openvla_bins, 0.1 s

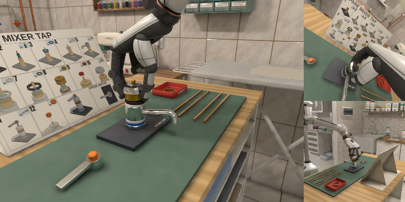R -45 -24 567, 1 94 34, -81 -19 55, 39, tips 21 35 176, 35 95 178, 9 95 178, -14 60 80, -31 59 72. Camera 296, -2 -94 -35

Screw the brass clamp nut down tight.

128 128 129 129 158 138 46 128 128 128 128 128 128 128 128 128 128 128 128 128 128 128
